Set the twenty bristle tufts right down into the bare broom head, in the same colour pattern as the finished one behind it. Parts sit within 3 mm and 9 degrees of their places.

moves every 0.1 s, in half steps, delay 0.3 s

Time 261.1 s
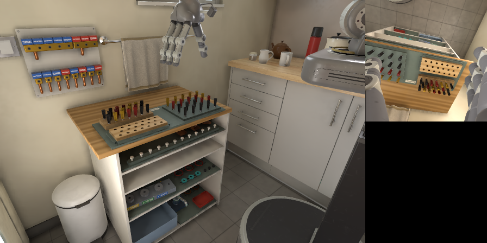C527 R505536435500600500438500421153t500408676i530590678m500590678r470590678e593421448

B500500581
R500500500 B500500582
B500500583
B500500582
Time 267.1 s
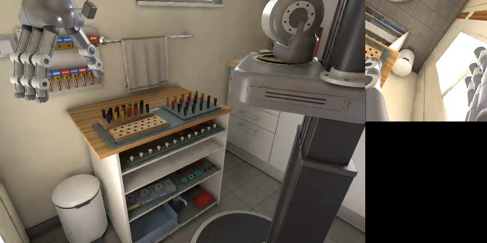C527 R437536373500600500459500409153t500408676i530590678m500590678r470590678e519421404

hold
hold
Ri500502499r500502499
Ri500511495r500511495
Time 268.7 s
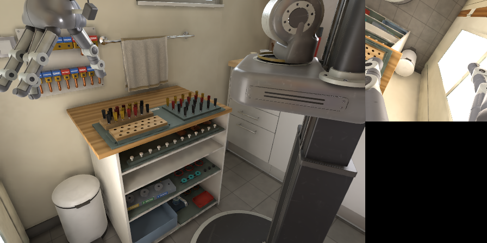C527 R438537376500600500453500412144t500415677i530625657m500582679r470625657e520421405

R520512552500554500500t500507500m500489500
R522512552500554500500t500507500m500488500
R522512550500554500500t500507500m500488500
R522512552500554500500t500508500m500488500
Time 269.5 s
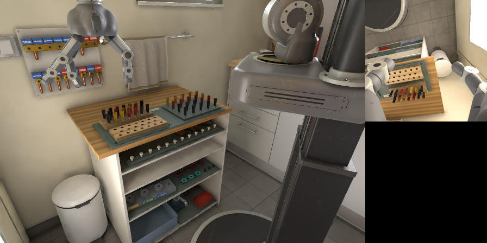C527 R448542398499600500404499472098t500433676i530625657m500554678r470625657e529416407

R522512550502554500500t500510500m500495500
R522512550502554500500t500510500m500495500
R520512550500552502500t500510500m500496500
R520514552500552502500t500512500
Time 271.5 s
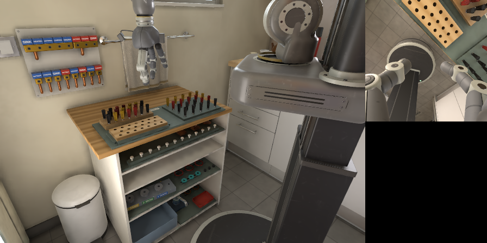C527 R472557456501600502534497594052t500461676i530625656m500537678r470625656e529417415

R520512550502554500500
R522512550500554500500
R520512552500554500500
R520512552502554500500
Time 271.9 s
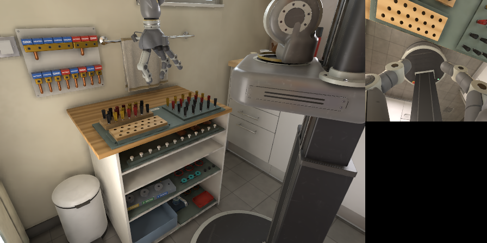C527 R476560466502600503566496575052t500461676i530625656m500537678r470625656e525419417

R522514552502554500500
R520514550502554500500
R520512552500554500500
R522512550500554498500
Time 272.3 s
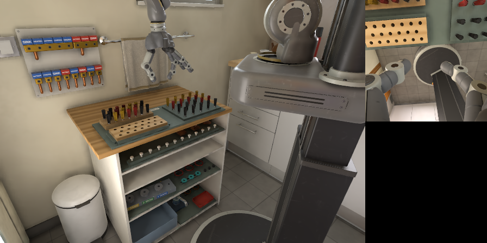C527 R481562478503600501591496541052t500461676i530625656m500537678r470625656e520423421

R520512552500554498500
R520512550502554500500
R520512550502552500500
R522512552500552500500
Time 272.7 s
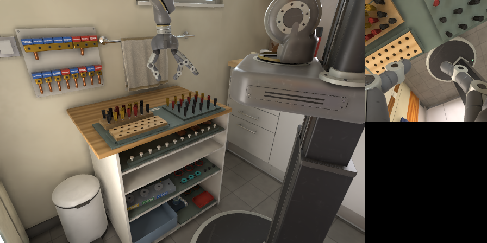C527 R487566491505600499600495494052t500461676i530625656m500537678r470625656e515428426

R522514552500554500500
R520514550500554500500e483526530
R520512552500554500500e486526532
R522512550500550500500
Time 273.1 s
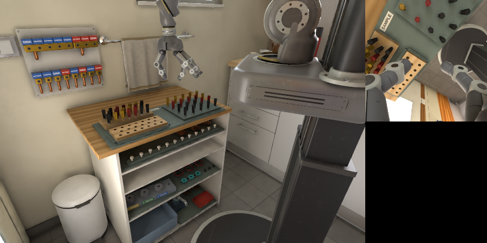C527 R491568500504600497591495458052t500461676i530625656m500537678r470625656e510434432

R522512552500542500500
R520512550502532500500
R522512550502524500500
R519510544500512500500
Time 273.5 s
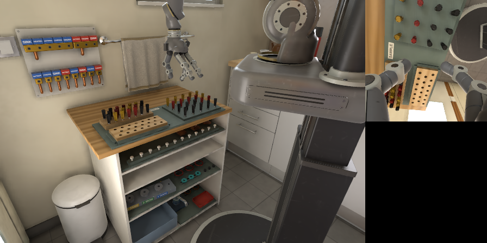C527 R496571513503600496566495425052t500461676i530625656m500537678r470625656e506440439

R514508535
R508504519
R502502504
hold
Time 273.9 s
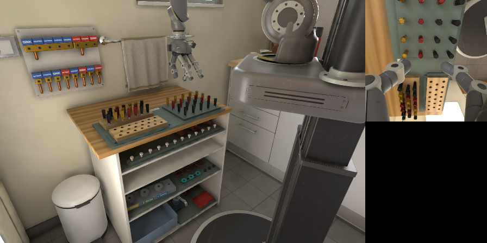C527 R500574522503600495560494420052t500461676i530625656m500537678r470625656e506445446

hold
R503506488500490500500t500504500m500497500
R506516469500480500500t500512500m500489500
R512526446502478500500m500489500
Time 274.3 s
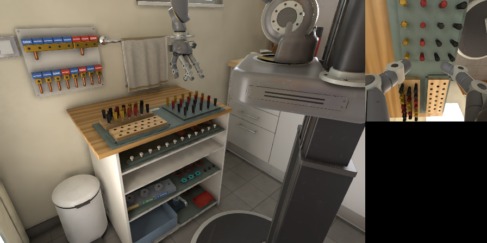C527 R500574522503600495560495420052t500461676i530625656m500537678r470625656e506446446

R516536430502478500500t500503500m500498500
R517546419500476500500t500507498i500497503m500489497r500497503
R519554421500478498500t500503500i500500501m500497500r500500501
R514562434500486498500t500504501m500497501
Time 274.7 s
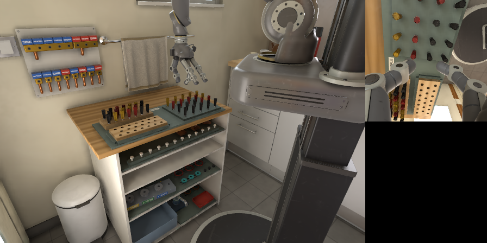C527 R502579511503600497572495431034t500471676i530625656m500527678r470625656e507442442

R510568450498496500500t500506499i500499501m500493499r500499501e494518517
R507556473t500516494i500496504m500475490r500496504e495522525
R503540492t500499501i500501499m500501501r500501499e494520521
R500520498t500495502
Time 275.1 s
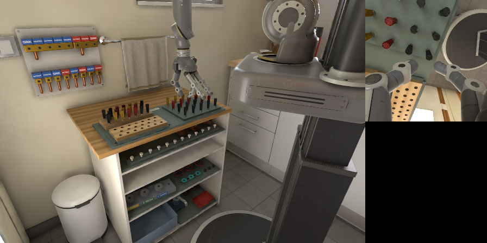C527 R506595496504600497579495439019t500477675i530623659m500519676r470623659e506443442

hold
hold
hold
hold
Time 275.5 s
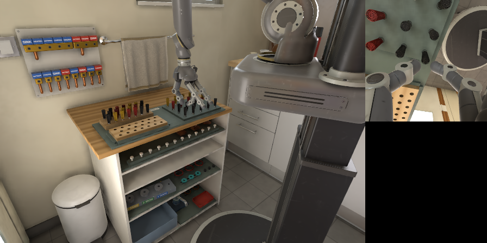C527 R506599495504600496579495439023t500476676i530624657m500522678r470624657e505446445

hold
R500512500
R500524500t500504500m500495500
R500530500t500505500
R498526500t500505500m500495500
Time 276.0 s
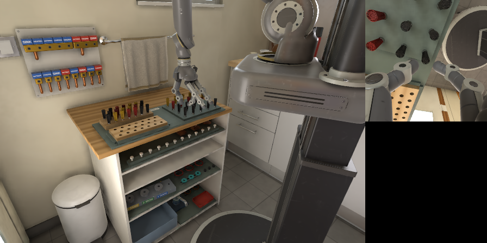C527 R506599495504600496579495439025t500475676i530624657m500523678r470624657e505447446

R500514498t500505500m500495500
Rt500505500m500495500
R502500500t500501500m500498499
R500498500t500502499i500498502m500495498r500498502
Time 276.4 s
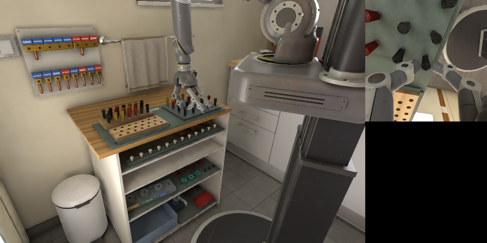C527 R506605495504600496579494439015t500480676i530624657m500517678r470624657e503450448

R500486500i500495504r500495504
R498470498t500504499i500494505m500494498r500494505
R485458496i500495504r500495504
R467456490i500494505r500494505
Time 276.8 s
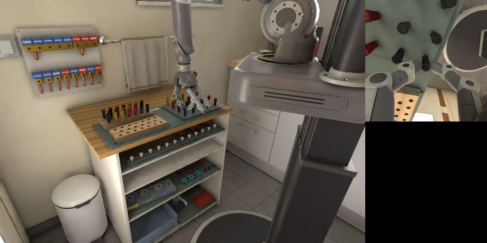C527 R506603495504600496579495439013t500480676i530621660m500516678r470621660e504449448

R435466481500506500500
R410482474500512500500
R401492467500512498500i500499500r500499500
R401498461500512498500
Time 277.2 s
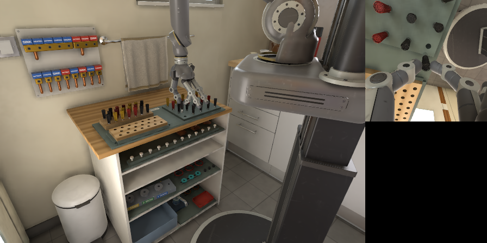C527 R495594492503600496577495436012t500481676i530615665m500516678r470615665e502445439

R404500457500514500500i500499500r500499500
R410502450500514502500i500497502r500497502e472516453
R415500446500512502500e478512450
R420500439500512500500e478514446
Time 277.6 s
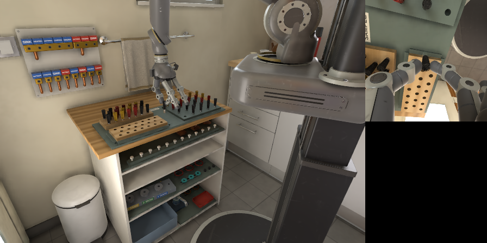C527 R473594483504600496570494428012t500481676i530613666m500516678r470613666e493450427

R425500430500514500500
R431500424500512500500
R436500419500506502500
R440502415500502502500e490514431
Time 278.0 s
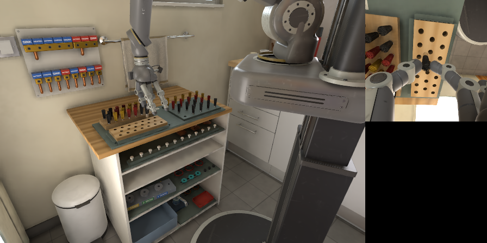C527 R457594471504600496563494422012t500481676i530611668m500516678r470611668e487453414

R445504414e486524419
R452510419e486534415
R465516442e489530443
R480522468
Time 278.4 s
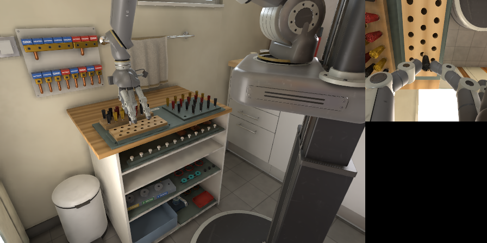C527 R442595450503600496560495420012t500481676i530611668m500516678r470611668e484457398

R495514489
hold
hold
hold
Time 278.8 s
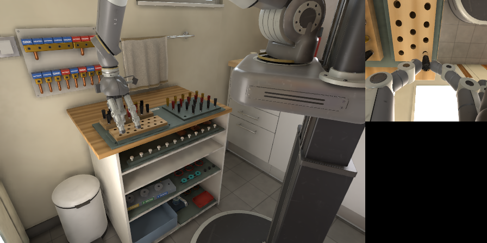C527 R438598444503600496560495420012t500481676i530611668m500516678r470611668e482462390

hold
hold
R500500502
hold
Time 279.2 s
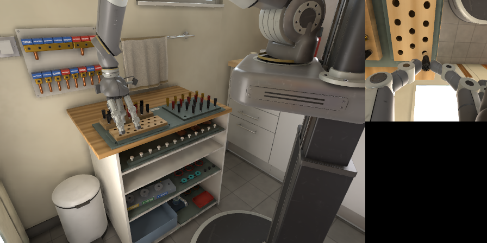C527 R438598444503600496560495421012t500481676i530611668m500516678r470611668e482462390

hold
hold
R498502502
R498506502
R498510502
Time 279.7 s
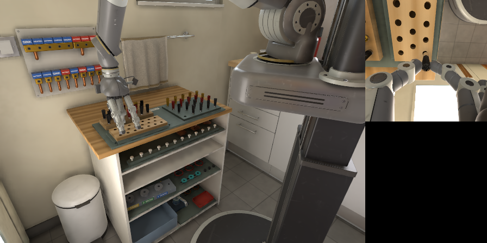C527 R438598444503600496560495421012t500481676i530611668m500516678r470611668e482462391

R500512502
hold
R502502500
hold
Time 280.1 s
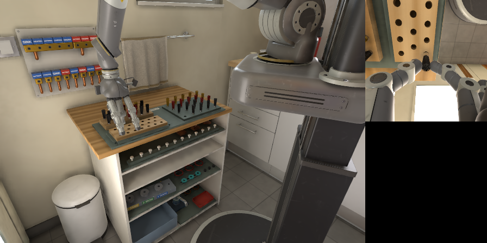C527 R438600444503600496560495421012t500481676i530611668m500516678r470611668e482464391

R500500500
hold
R500506500
R502512500t500503499m500496499
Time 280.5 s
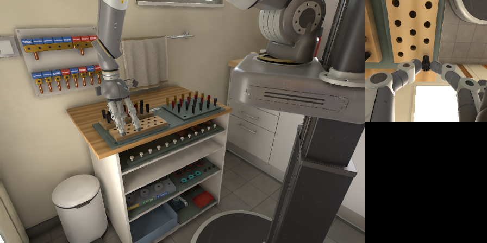C527 R438600444503600496561495421012t500481676i530611668m500516678r470611668e481464391

R500510500t500501500m500499500
R500504500t500499500m500501500
Rt500498500m500502500
R500498500t500496500m500503500
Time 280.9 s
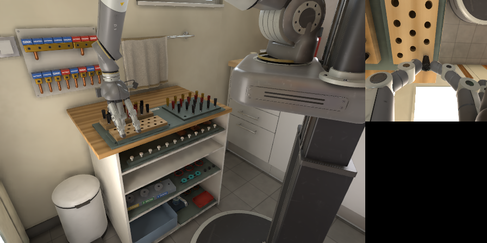C527 R438602444503600496561495421013t500481676i530611668m500517679r470611668e481465391

R500484502t500495500m500504500
R503468506t500497500i500504497r500504497
R513462525t500497499i500509494m500503499r500509494
R526470549i500510492r500510492
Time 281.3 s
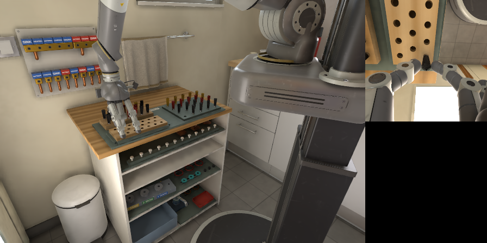C527 R438601444503600496560495421020t500477676i530611668m500520679r470611668e481464391

R539482574500496500500t500499500i500508493r500508493
R547494589500490498500i500504496r500504496
R549498595500488500500i500505496r500505496
R550500597500490500500i500508493r500508493
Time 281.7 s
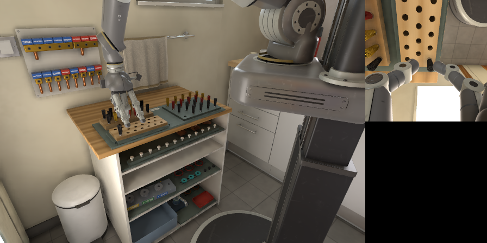C527 R444594454503600496562495421025t500475676i530619662m500523678r470619662e483459397

R550500597500490500500i500505496r500505496
R549500595500488500500i500503497r500503497
R549500595500488500500
R551500595502490500500
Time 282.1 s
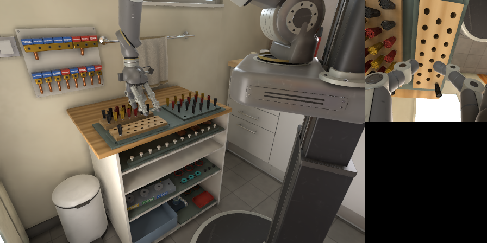C527 R456594479504600496569495428025t500475676i530624658m500523678r470624658e484459413

R551500595502490500500
R549500595500490500500
R550500597500490500500
R549500595500490500500
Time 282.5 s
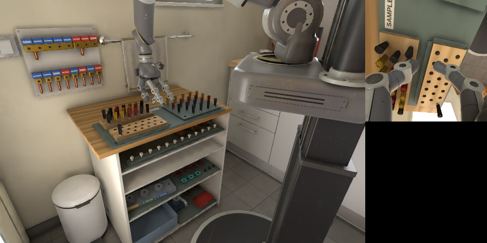C527 R466594497504600496574495433025t500475676i530625657m500523678r470625657e487461428

R547502589502494500500
R544508581
R531518557
R516524532
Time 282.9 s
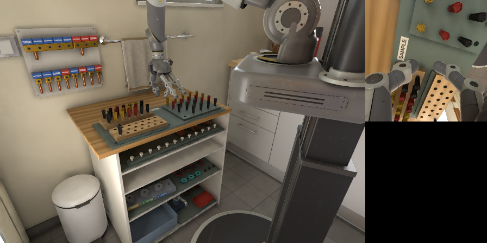C527 R479595520505600496579494439025t500475676i530625657m500523678r470625657e491465444

R503516512
R502506502
hold
hold
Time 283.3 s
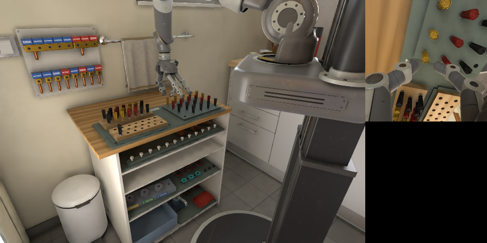C527 R482599527505600497579494439025t500475676i530625657m500523678r470625657e493470451

R498510498
R498524498t500505500m500496500e503510512
R500530500e504512514
R500524502t500506500m500495500e499514508
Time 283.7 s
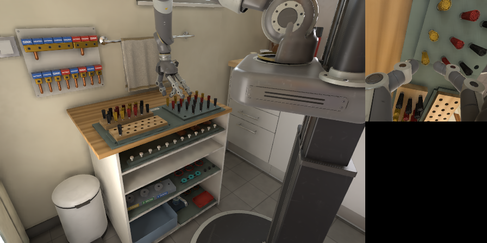C527 R482599527504600497579495439025t500475676i530625657m500523678r470625657e493471451

R500514498t500506500m500495500e496510502
Rt500505500m500495500e498504500
R500500500t500501500m500499500
R500498500t500502499i500497503m500495498r500497503
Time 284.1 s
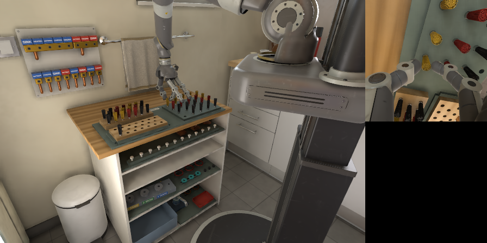C527 R482605526505600497579494439014t500481676i530625657m500518678r470625657e493473453

R500486500i500493506r500493506
R498472498t500504498i500493506m500494498r500493506
R495460489i500495504r500495504
R489456473i500495504r500495504
R476464447500504500500i500495503r500495503
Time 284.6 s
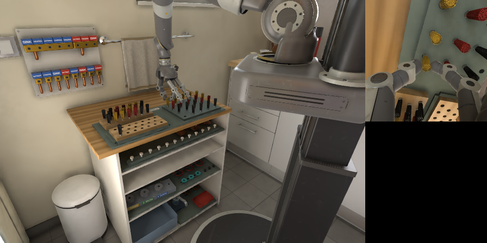C527 R482603527504600497579495438013t500481676i530620661m500517678r470620661e493471452

R465478424500510500500
R457490408500514500500i500497502r500497502
R454498405498514498500i500497502r500497502
R454500405498514498500
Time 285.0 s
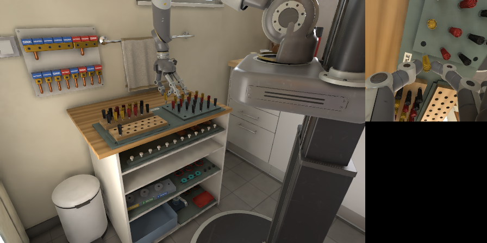C527 R477594515504600497576495436012t500482676i530613666m500517678r470613666e491463442

R456500404500514500500
R456500404500512500500
R454500405498512500500
R454500405498512498500
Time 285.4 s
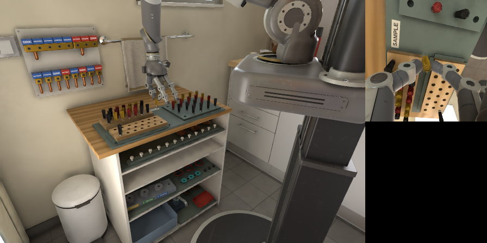C527 R467594494503600497569495427012t500482676i530611668m500517678r470611668e486459426

R456500404500512498500
R456500404500508500500
R456502404
R459506410
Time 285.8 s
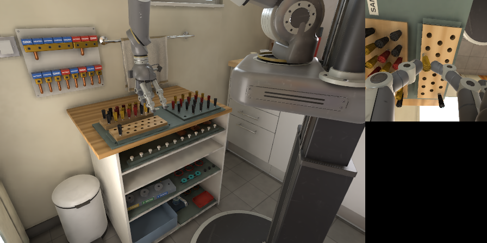C527 R456594472504600496561495421012t500482676i530610668m500517678r470610668e484458409

R462510420
R473516445
R487520471
R495514491
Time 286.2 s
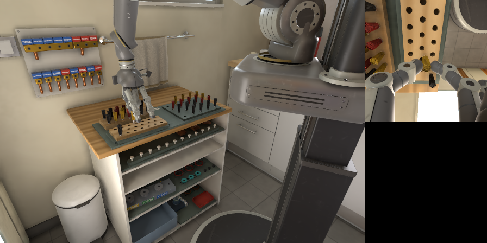C527 R448595455503600496560495420012t500482676i530610668m500517678r470610668e484458395

hold
hold
hold
R502506500
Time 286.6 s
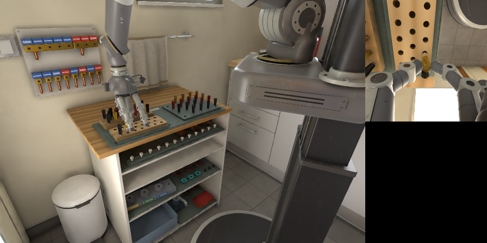C527 R445598449503600496560495420012t500482676i530610668m500517678r470610668e483460393

R502510500
R502512502e497504510
R500512502
hold
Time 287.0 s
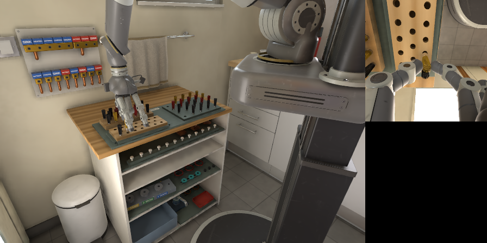C527 R445599449503600496560495420012t500482676i530610668m500517678r470610668e483461393

hold
hold
hold
R500506500
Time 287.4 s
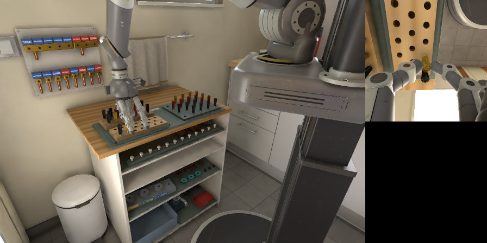C527 R445601449503600496561495421012t500482676i530610668m500517678r470610668e482461394

R500512500t500502500m500495499
R498510500t500501500m500498500
R498504500t500499500m500501500
R502502500t500498500m500502500
